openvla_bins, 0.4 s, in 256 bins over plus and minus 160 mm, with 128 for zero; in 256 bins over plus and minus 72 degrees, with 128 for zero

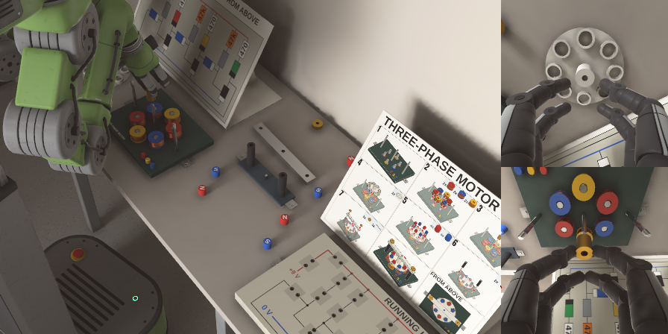R -232 -199 1586, 23 49 84, -62 -60 51, 16, tips 19 -16 147, 18 16 147, -18 7 143, -18 -7 143. L -389 -311 1806, -1 65 76, -4 -76 65, 34, tips 19 25 146, 18 -25 146, -18 -26 146, -18 25 147. Base. Camera 2005, 0 -66 -75

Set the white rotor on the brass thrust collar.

128 137 139 128 128 128 2 128 127 128 128 130 129 128 129 128 128 126 128 127 136 137 127 129 127 69 128 128 128 128 128 128 128 128 128 128 128 128 128 128 128
